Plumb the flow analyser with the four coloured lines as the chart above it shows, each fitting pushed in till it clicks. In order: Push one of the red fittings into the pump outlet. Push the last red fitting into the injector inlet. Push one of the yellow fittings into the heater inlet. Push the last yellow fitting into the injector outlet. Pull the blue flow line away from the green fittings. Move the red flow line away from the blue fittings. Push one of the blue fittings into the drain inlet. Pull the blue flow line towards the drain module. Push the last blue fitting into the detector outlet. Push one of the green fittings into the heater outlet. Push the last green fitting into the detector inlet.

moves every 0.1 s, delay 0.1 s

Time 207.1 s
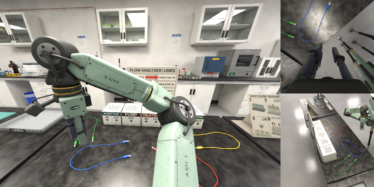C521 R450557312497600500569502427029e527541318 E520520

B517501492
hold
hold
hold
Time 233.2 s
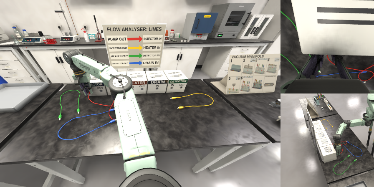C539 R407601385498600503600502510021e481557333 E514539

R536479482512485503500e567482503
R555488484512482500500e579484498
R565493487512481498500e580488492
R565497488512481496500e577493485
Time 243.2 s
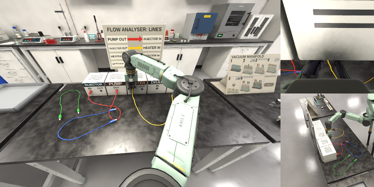C539 R484604391500600500600500507021e544554325 E514539

R500498499e501494497
R500493496502500500500e504492495
R502486492505500500507e511490490
R506477485509501501500e522485481
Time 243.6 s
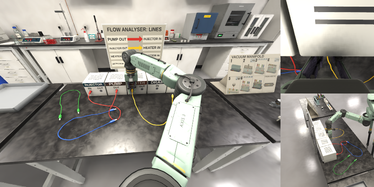C539 R484602390500600502600500507021e545552324 E514539

R518473481514503501507e536483469
R538477480520506499500e551496459
R556485483523508498500e559506449
R564493487522508499500e556508442
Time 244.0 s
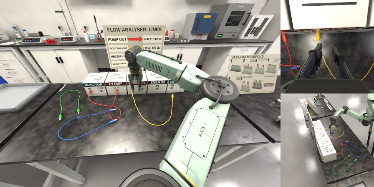C539 R496593383502597525600498501030e559548312 E514539

R567497491519508498500e547508442
R567501496514508498500e536511449
R567505500509509498500e527513457
R569509504504509498500e521513464
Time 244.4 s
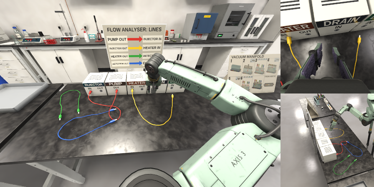C539 R524591380508587549599497488030e580552288 E514539

R567510506501509498500e514511474
R562510508499508498500e509508483
R553510507498507499500e505506490
R538508506498506499500
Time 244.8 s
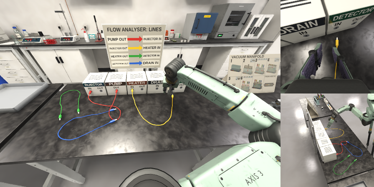C539 R551596382516586548597495476030e586557276 E514539

R521504504
R509502502499501499500
hold
R499500500
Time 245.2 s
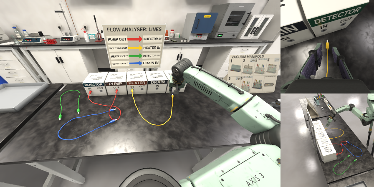C539 R559597383518587546596494473030e587558275 E514539

hold
hold
R500503501496500501500
R502507503491500504500
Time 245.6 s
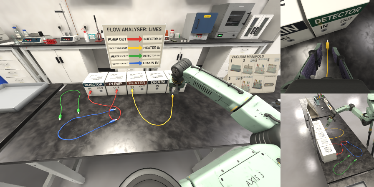C539 R559597383518587545596494473030e587558275 E514539

R504514506483500507500
R505520507476500509500
R505525508473500510500
R504527507476500510500e477508545
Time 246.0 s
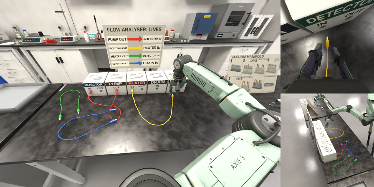C539 R561605386506599515597498474030e581560291 E514539

R502523504484500506500
R501517501493500502500
R501511500
R501507500500500500470
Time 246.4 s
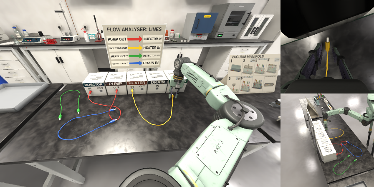C539 R561613387500600500597500475030e576564299 E514539

hold
R500501500
hold
hold
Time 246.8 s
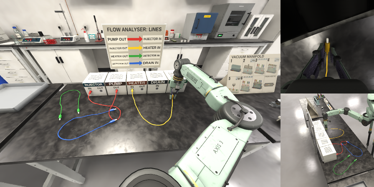C539 R561614387500600500597500475013e577564299 E514539

hold
hold
hold
hold
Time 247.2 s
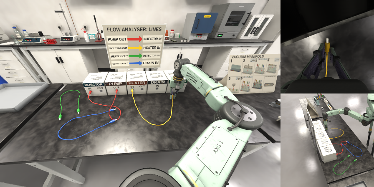C539 R561614387500600500597500475012e577564299 E514539

hold
R500495499501500500500
R500488498503500499500
R498476495505499498500
R492468493507499498500e506483484
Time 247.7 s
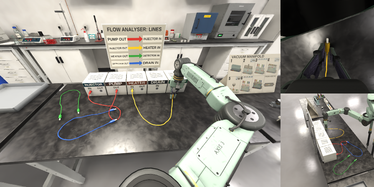C539 R561612387501600502597500475012e577563298 E514539

R474468493511498499500e507483482
R455475494513497500500e506489485
R442483495514496501500e504494490
R437488496514495502500e501496496
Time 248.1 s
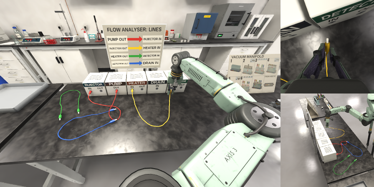C539 R551600384503599516597501478012e580557291 E514539

R436490496513495502500e498497502
R433491496513495502500e496497506
R433492496512496502500e491494512
R433493495510496501500e487492517
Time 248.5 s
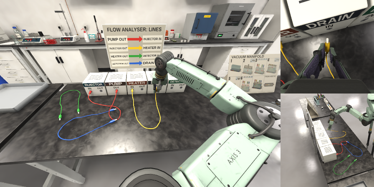C539 R525595383500593535599506485012e579555291 E514539

R434494495507496501500e481491524
R433496495505495501500e476491529
R435498496502495501500e471490531
R436500495500496500500e465490534
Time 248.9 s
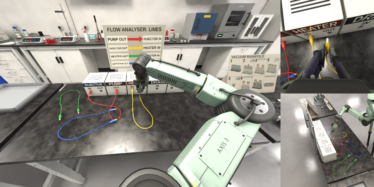C539 R497593381497589546599508491012e572551300 E514539

R434502495497496500500e459491536
R435503495495496501500e457504539
R434504494492495501500e452514541
R435506494490495501500e448512537
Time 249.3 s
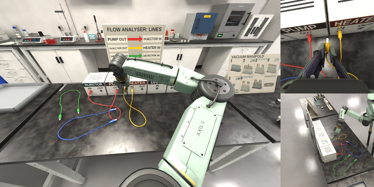C539 R466593378493591541600509498012e550550320 E514539

R436507494490495501500e444506531
R435507495490495501500e442504526
R439510498488495499500e438507523
R445512503485496498500e435510519
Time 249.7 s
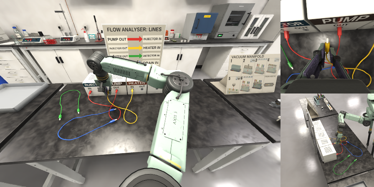C539 R442596376491596528600509502012e532552330 E514539

R464515510484497495500e441510513
R484516516486498493500e453506506
R495512514490499495500e469503502
R499507509495499497500
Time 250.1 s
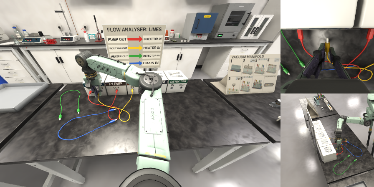C539 R426603381498600503600502506012e504556335 E514539

R501502504498500498500
hold
hold
R500500500
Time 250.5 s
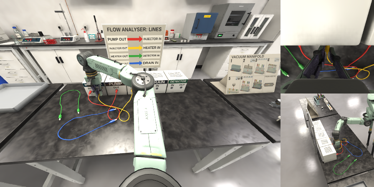C539 R426604382500600500600500506012e502556336 E514539

hold
R500500502
R500500504
R499500505
